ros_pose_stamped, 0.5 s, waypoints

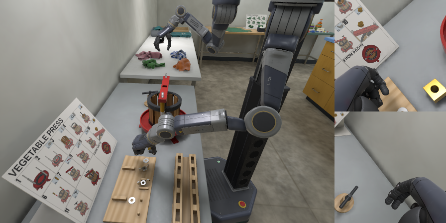R 340 -460 363, 0 0 -100, 99 12 0, 46, tips 15 16 124, 24 77 125, 7 77 125, -10 40 66, -22 39 60. L 527 138 67, -6 -11 -99, -87 50 0, 20, tips 16 -22 106, 17 -71 108, 6 -44 74, -10 -40 66, -22 -39 59. Base. Camera 548 718 666, -17 -82 -55, -98 19 1
right_pose: {position: {x: 0.3404, y: -0.4605, z: 0.3625}, orientation: {x: -0.663, y: -0.748, z: -0.001, w: 0.001}}
right_gripper: {position: 0.0459}
right_thumb: {thumb_x: 0.0152, thumb_y: 0.0163, thumb_z: 0.1240}
right_index: {index_x: 0.0236, index_y: 0.0773, index_z: 0.1253}
right_middle: {middle_x: 0.0066, middle_y: 0.0772, middle_z: 0.1250}
right_ring: {ring_x: -0.0099, ring_y: 0.0404, ring_z: 0.0660}
right_little: {little_x: -0.0216, little_y: 0.0387, little_z: 0.0597}
left_pose: {position: {x: 0.5275, y: 0.1385, z: 0.0666}, orientation: {x: 0.501, y: -0.863, z: 0.029, w: 0.055}}
left_gripper: {position: 0.0202}
left_thumb: {thumb_x: 0.0165, thumb_y: -0.0221, thumb_z: 0.1063}
left_index: {index_x: 0.0170, index_y: -0.0711, index_z: 0.1078}
left_middle: {middle_x: 0.0060, middle_y: -0.0436, middle_z: 0.0740}
left_ring: {ring_x: -0.0100, ring_y: -0.0400, ring_z: 0.0663}
left_little: {little_x: -0.0215, little_y: -0.0391, little_z: 0.0594}
base: {forward: 0.0000, left: 0.0000, turn_left: 0.000}

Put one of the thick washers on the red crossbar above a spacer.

right_pose: {position: {x: 0.3405, y: -0.4606, z: 0.3625}, orientation: {x: -0.663, y: -0.748, z: -0.001, w: 0.001}}
right_thumb: {thumb_x: 0.0153, thumb_y: 0.0156, thumb_z: 0.1240}
right_index: {index_x: 0.0235, index_y: 0.0774, index_z: 0.1253}
right_middle: {middle_x: 0.0065, middle_y: 0.0772, middle_z: 0.1250}
right_ring: {ring_x: -0.0100, ring_y: 0.0404, ring_z: 0.0656}
right_little: {little_x: -0.0214, little_y: 0.0386, little_z: 0.0597}
left_pose: {position: {x: 0.5284, y: 0.1408, z: 0.0068}, orientation: {x: 0.501, y: -0.863, z: 0.029, w: 0.054}}
left_gripper: {position: 0.0204}
left_thumb: {thumb_x: 0.0165, thumb_y: -0.0219, thumb_z: 0.1063}
left_index: {index_x: 0.0170, index_y: -0.0712, index_z: 0.1079}
left_middle: {middle_x: 0.0060, middle_y: -0.0438, middle_z: 0.0739}
left_ring: {ring_x: -0.0101, ring_y: -0.0402, ring_z: 0.0658}
left_little: {little_x: -0.0213, little_y: -0.0391, little_z: 0.0592}
